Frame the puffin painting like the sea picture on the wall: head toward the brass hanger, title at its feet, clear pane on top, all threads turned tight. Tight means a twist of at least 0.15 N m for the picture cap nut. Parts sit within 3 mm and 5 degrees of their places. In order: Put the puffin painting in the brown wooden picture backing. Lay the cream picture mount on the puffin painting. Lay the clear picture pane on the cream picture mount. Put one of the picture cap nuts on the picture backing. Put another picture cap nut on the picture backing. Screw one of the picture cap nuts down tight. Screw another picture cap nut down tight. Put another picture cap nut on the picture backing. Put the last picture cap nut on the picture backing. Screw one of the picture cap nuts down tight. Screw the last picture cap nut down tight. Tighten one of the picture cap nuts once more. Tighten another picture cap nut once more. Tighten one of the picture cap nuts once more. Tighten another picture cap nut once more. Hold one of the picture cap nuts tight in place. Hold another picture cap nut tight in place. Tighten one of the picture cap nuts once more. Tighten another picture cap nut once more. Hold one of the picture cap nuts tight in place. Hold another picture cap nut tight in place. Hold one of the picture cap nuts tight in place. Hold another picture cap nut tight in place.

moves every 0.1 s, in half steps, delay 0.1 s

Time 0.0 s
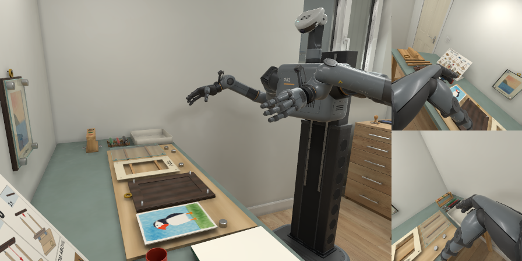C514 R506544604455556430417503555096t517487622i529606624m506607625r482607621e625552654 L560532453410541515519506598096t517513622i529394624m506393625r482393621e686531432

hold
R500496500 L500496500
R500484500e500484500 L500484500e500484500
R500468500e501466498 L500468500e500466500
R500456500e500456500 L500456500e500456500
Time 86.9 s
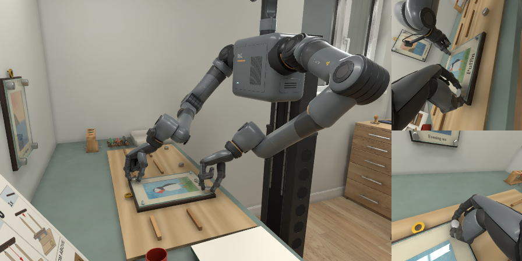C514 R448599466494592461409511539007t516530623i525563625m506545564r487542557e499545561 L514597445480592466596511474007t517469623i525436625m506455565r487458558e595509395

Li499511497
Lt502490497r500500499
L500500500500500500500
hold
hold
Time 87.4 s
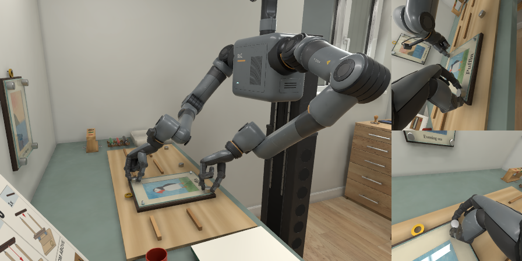C514 R448599466492591460410511543007t516530623i525563625m506545563r486543556e500546561 L514597445478591465595511469007t516469623i525436625m506455564r486457556e595508394

hold
R498502502508480500500t502508498i499492498 L500500500507478495500t501491497i499509497
R496500501518456500500t501503499i500496499 L500500500516456493500t501496499i500504499
R495498497528432502500t499500500i500501500 L498500498526434491500t500501500i500499500
R495496495537414508500t499499500i500501500e450450514 L497498495536414494500t501501500e488532510
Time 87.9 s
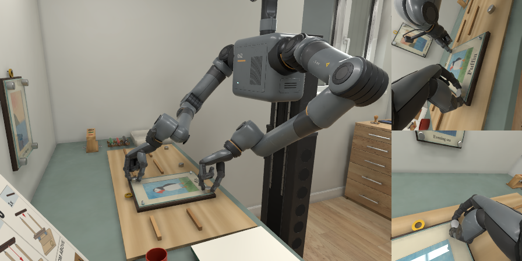C514 R448599466496593463407510534007t517530623i525563625m506545563r486543556e497544562 L514597445484593467598510481007t516469623i525436625m506455564r486457556e594510395

R497494493542404515500t499499500i500502500 L501498494543406499500t501502500i500498500
R500494492542400523500t499498500i500502500 L502500492545404508500t501502500i500498500
R504496491538400531500t499497500i500504500 L506500493544404516500t500504500i500497500e519534514
R506496493533404538500t501501500i500497500m500499511r500498510 L507500497540406525500t501498500i500502500m500501511r500502511e523536517
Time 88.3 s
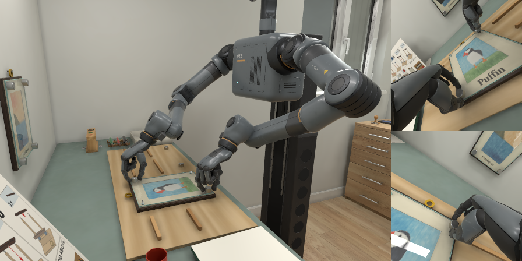C514 R447598466501600496407500464011t516527624i525565625m506545563r486543556e488534564 L515598444500600497584501554011t516472623i525434625m506455564r486457556e595518398

R505498497524404540500t501503500i500497500 L508502500534406532500t501496500i500504500
R506500499514408538500t501508499i499493499m500499507r500499507e477460530 L508502502526410532500
R505502503506426530500t501512497i499491497m500500498r500500499 L507502506517426526500t500501500i500501500
R502502502502450519500t501512497i499491497 L503502505508450518500t501496499i500504499m500500499r500500499
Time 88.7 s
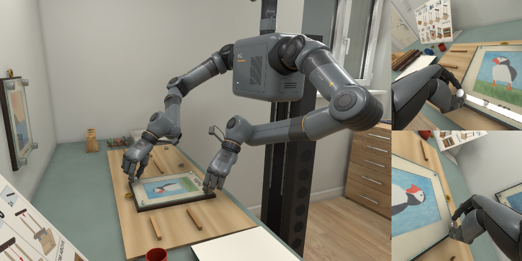C514 R448598465470595506456492411009t517528624i525563625m506544573r487541565e482525568 L516598445474595516530492595009t516471623i525435625m506456574r487460566e601528403

R498500500500492502500t501513497i499489497m500500497r500500497 L498500500499492504500t501492498i499509497m500500497r500500497e497506503
R495498497497532487500t501512497m500500497r500500497 L497500497494532489500t501491498
R493500496493564474500m500500497e511522476 L493500496487564477500t501494499i499507498m500500497r500500497
R492502500490584463500m500500497r500500497e515530468 L490500498478586469500t501493498i499507498m500500497r500500497
